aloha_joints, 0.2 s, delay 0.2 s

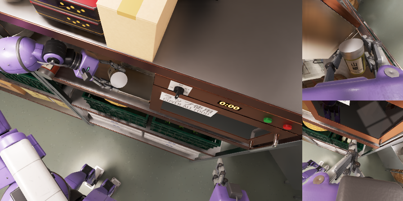R joints 27 88 50 98 102 -103 -2, 443 -457 192, 66 29 -69, 40 -92 0, 0. L joints 137 87 -95 113 -51 44 -55, 539 56 142, 38 -68 -63, -84 2 -53, 67. Torso joints 511. Camera 286 -234 912, 31 14 -94, 55 -83 6
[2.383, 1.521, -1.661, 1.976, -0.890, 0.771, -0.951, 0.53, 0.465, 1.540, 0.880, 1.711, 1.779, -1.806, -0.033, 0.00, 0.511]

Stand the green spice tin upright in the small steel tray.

[2.380, 1.479, -1.720, 1.984, -0.924, 0.522, -0.697, 0.45, 0.463, 1.537, 0.877, 1.713, 1.778, -1.804, -0.034, 0.00, 0.512]
